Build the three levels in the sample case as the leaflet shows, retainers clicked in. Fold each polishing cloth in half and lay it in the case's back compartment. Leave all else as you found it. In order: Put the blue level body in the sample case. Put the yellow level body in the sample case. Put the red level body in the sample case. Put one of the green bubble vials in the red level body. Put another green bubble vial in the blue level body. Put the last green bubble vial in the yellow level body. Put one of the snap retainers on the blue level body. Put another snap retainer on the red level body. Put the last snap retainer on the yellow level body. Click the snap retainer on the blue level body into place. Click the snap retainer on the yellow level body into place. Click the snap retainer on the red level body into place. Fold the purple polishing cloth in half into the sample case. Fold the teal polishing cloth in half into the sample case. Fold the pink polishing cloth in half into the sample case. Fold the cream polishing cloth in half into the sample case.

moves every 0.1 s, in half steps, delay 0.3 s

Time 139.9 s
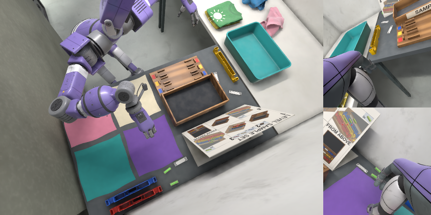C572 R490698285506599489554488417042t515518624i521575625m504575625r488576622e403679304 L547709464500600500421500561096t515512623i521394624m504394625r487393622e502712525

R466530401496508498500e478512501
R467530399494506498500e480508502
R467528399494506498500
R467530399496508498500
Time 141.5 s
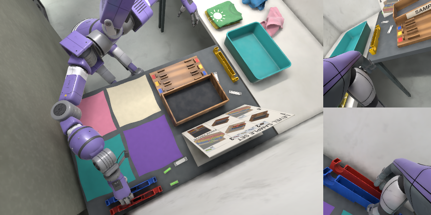C572 R470716222508598482540480411042t515518624i521575625m504575625r488576622e402687303 L547709464500600500420500561096t515512623i521394624m504394625r487393622e502712525

R503504497t500503500i500498500m500497500r500497500
R508510492t501507500i500497500m500498500
R511518490t502523495i500488498m500493498
R510526487t500503500i500498500m500498500
R509532489t499495500m500500501
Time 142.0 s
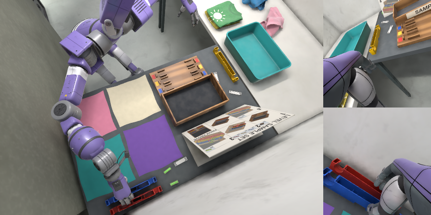C572 R470717222508598482540480411040t515519624i521575625m504574625r488575622e402687303 L547709464500600500420500561096t515512623i521394624m504394625r487393622e502712525

R506536492t499488502i500505501m500502501
R502536494
R501530498
R500522500
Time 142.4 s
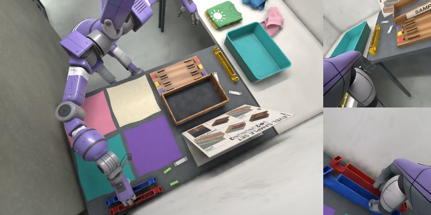C572 R472723220508598482541480411033t515523624i521571625m504572626r488573622e406689303 L547709464500600500420500561096t515512623i521394624m504394625r487393622e502712525

R499514502
Rm500501500
hold
Rm500502500
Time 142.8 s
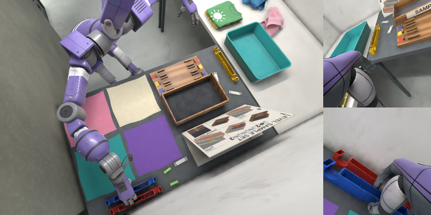C572 R473728220508598481540480411035t515521624i521572625m504571625r488573622e406691303 L547709464500600500420500561096t515512623i521394624m504394625r487393622e502712525

hold
Rt500502500i500498500m500499501r500497500
R501504498t500504500i500496500m500497501r500495500
Rt500504500i500496500r500495500
Rt500504500i500496500m500495500r500495500
Rt500503500i500496500m500495500r500495500
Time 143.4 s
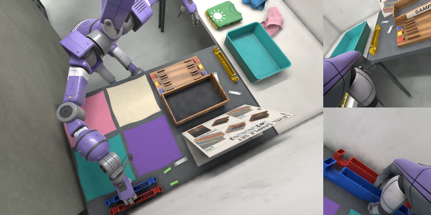C572 R473728220508598481540480411032t515523624i521571625m504569625r488571622e405691303 L547709464500600500420500561096t515512623i521394624m504394625r487393622e502712525

Rt500503500i500496500m500495500r500495500
Rt500503500i500496500m500495500r500495500
Rt500499500i500496500m500501500r500497500
Ri500495500m500501500r500500499
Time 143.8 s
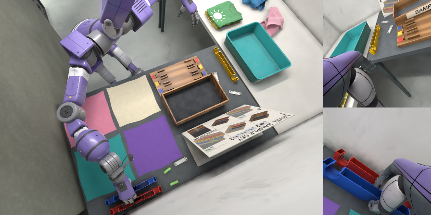C572 R473728220508598481540480411024t515526624i521566625m504565625r488565622e406691303 L547709464500600500420500561096t515512623i521394624m504394625r487393622e502712525

Rt500505499i500498499m500498499r500498499
Rt501517496i500494498m500494498r500498499
Rt502527491i499488495m500491497r500497499
Rt503528490i499486495m500491497r500496499
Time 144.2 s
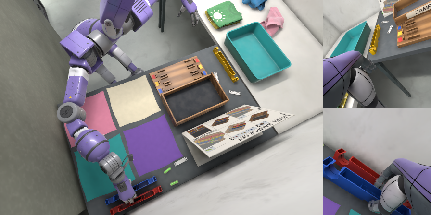C572 R473728220508598482541480411022t515526624i521562626m504564625r488563621e406691303 L547709464500600500420500561096t515512623i521394624m504394625r487393622e502712525

Rt503527490i499485495
hold
hold
Rt502526490
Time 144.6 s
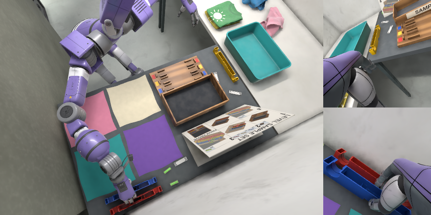C572 R473728220508598482541480411018t516529624i520563625m504562625r487562621e406691303 L547709464500600500420500561096t515512623i521394624m504394625r487393622e502712525

R500496500
R499482502
R498462504
R500438511
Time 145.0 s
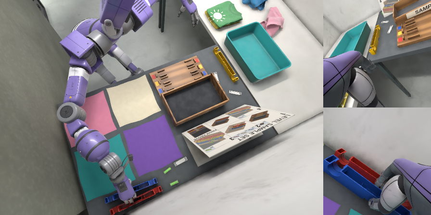C572 R473728220508598482541480411018t516529624i520563625m503562625r487562621e406691303 L547709464500600500420500561096t515512623i521394624m504394625r487393622e502712525

R504422521502498501500t500526490i500484494m501491496r501497499
R510420548504498502500
R516428574506496502500e474468504
R522442590506496502500
